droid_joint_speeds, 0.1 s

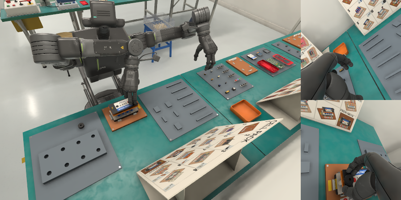R joints 151 10 -102 102 97 -98 120, 505 -7 82, 0 0 -100, 82 -58 0, 31, tips 15 23 125, 24 69 125, 6 70 125, -10 40 64, -22 40 57. L joints 136 76 -74 107 89 -95 31, 503 389 147, 0 -1 -100, -100 -1 0, 74, tips 15 -2 124, 24 -91 126, 7 -91 125, -10 -40 66, -21 -39 59. Torso joints 73. Base. Camera 960 -217 639, -55 37 -75, 50 86 5

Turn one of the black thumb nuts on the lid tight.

[-0.29, 0.68, 0.32, 0.51, -0.52, 0.82, -1.73, 0.67, 0.000, 0.000, 0.000, 0.000, 0.000, 0.000, 0.000, 0.000, 0.000, 0.000, -0.001, 0.019, -0.003, -0.001, 0.016, 0.00, 0.00, 0.00, 0.00, 0.00, 0.00, 0.00, 0.23, 0.000, 0.000, 0.000, 0.000, 0.000, 0.000, 0.000, 0.000, 0.000, 0.000, 0.000, 0.000, 0.000, 0.000, 0.000, 0.000, 0.000, 0.000, 0.00]
